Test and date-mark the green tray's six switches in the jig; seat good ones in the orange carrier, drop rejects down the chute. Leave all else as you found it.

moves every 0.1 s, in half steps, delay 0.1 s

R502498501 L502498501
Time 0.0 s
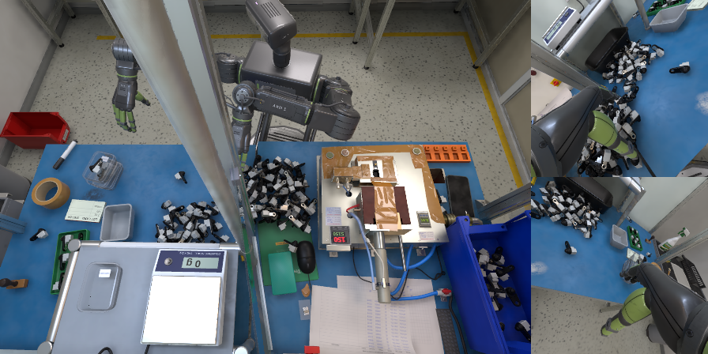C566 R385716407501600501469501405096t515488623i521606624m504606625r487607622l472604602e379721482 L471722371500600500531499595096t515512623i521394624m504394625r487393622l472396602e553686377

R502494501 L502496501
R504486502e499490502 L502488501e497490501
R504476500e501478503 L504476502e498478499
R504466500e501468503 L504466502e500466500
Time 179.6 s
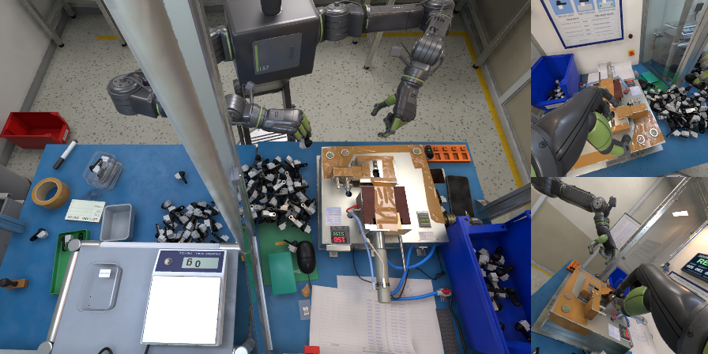C566 R527686366559579485579440493000t516539624i516556626m506545564r490542557l478542552e404661385 L578688376447585492490503599040t515491616i515415618m506457574r490460566l479461560e635671469

R587502522495496482500e577584446 L463482489496496518500
R588504521494494481500e582586455 L471486490496496513500
R581506521493492483500e578576467 L480490495497498510500e500498496
R566510519494490486500e568560480
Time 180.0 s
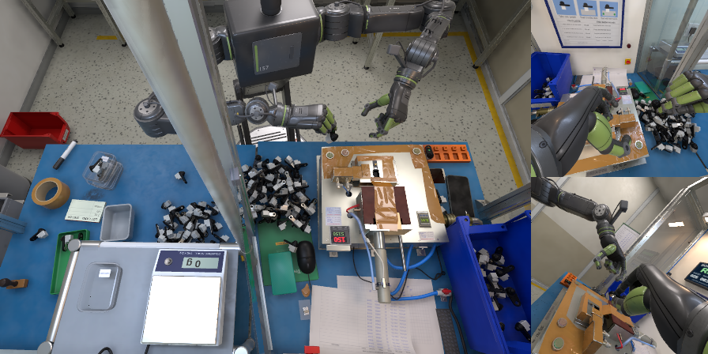C566 R547686371568572486572431498000t516539624i516556626m506545564r490542557l478542552e420675374 L570685373437577488486504599040t515491616i515415618m506457574r490460566l479461560e635671467

R550510516495492488500
R537506511495494491500
R525504508496496494500
hold
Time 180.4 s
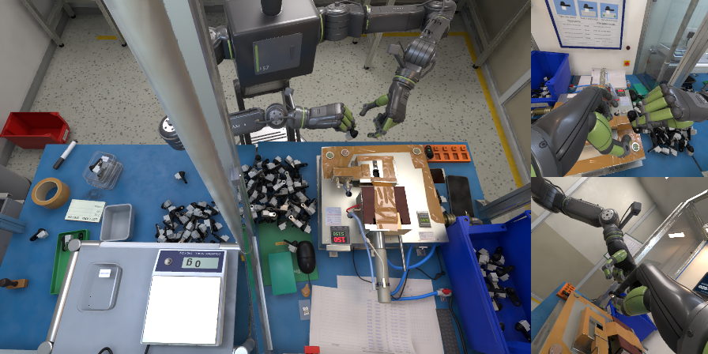C566 R560689374575565488566425505000t516539624i516556626m506545564r490542557l478542552e433686371 L569684373435575488486504599040t515491616i515415618m506457574r490460566l479461560e635670467

R500500504498498499500
hold
hold
hold
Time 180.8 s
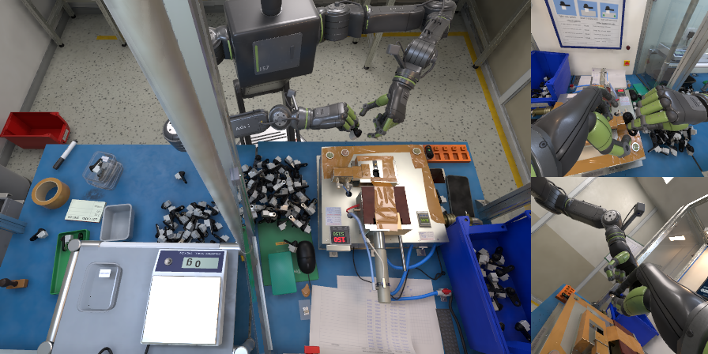C566 R562689375576564488565424507000t516539624i516556626m506545564r490542557l478542552e434687371 L569684373435575488486504599040t515491616i515415618m506457574r490460566l479461560e635670467

R497498501
hold
R496498500 L496496500
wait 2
R496498503 L496498503
hold
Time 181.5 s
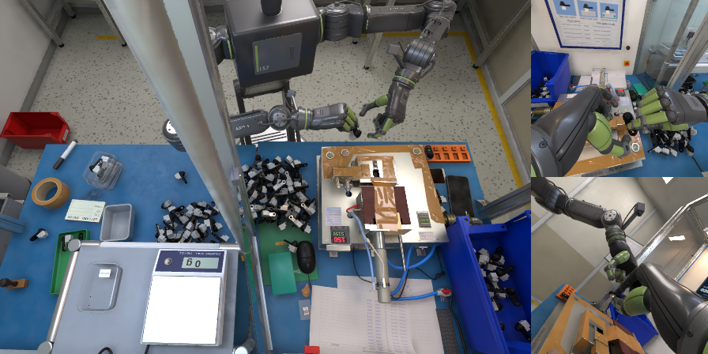C566 R561689375576564488565425507000t516539624i516556626m506545564r490542557l478542552e434686371 L569684373435575488486504599040t515491616i515415618m506457574r490460566l479461560e635670466

Rt500507498
hold
hold
hold
hold
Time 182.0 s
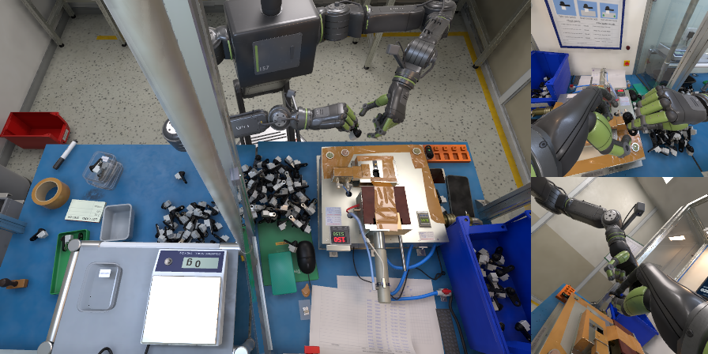C566 R561689375576564488565425507000t515538624i516555626m506545564r490542557l478542552e434686371 L569684373435575488486504599040t515491616i515415618m506457574r490460566l479461560e635670466

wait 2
L484508501496498498500
L473518500495496497500
L470522501496496498500
L473520500
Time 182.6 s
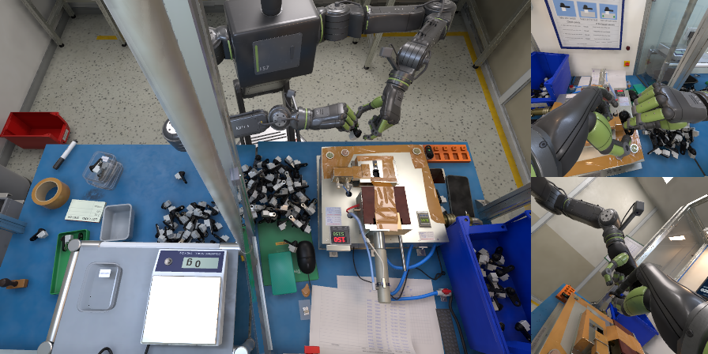C566 R561689375576564488565425507000t515538624i516555626m506545564r490542557l478542552e434686371 L565688373436576485484507599040t515491616i515415618m506457574r490460566l479461560e635670465

L479518498
L485514499
L490506502
L495500502
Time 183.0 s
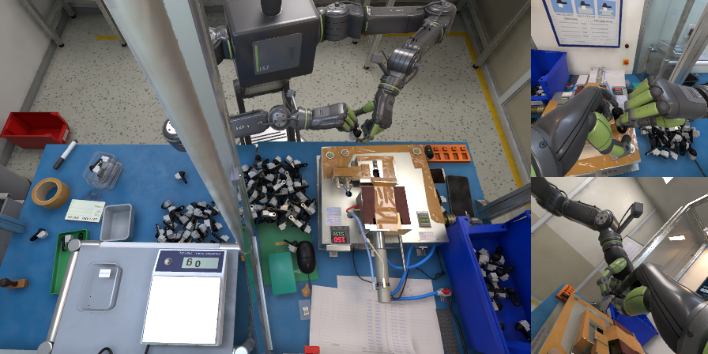C566 R561689375576564488565425507000t515538624i516555626m506545564r490542557l478542552e434686371 L562691372436576484484507598040t515491616i515415618m506457574r490460566l479461560e634671464

hold
Rt502508498
Lt500497497i500505493
Lt501495493
Lt501495493i501504493
